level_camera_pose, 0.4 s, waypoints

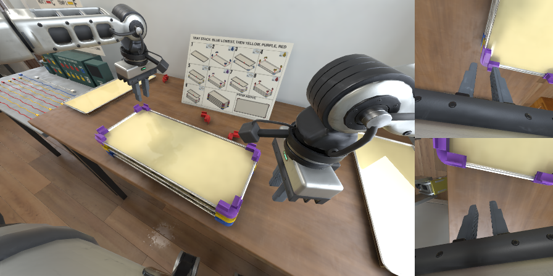R 142 282 132, -1 100 0, 9 0 100, 21. L -229 260 467, -20 97 11, -49 0 -87, 24. Base. Camera 1281, 0 71 70, 100 0 0
R535571283499600500509500600021 L443565367480597511451500413024 B500500500

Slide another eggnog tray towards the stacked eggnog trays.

R564575289500600500464500593021
